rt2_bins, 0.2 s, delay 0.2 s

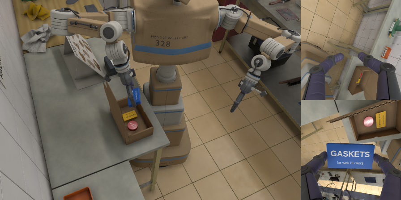R 366 -230 325, 22 25 -94, -98 2 -22, 93, tips 0 -56 146, 0 53 146. L 428 234 258, 42 -40 -82, 59 -57 58, 30, tips 0 23 146, 0 -23 146. Base. Camera 1036 -273 1189, -59 11 -80, 12 99 5

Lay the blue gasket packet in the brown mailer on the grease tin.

0 116 128 96 107 135 140 97 128 128 128 128 128 128 128 128 128 128 128 128 193 128 128 128 128 128 128 128 128 128
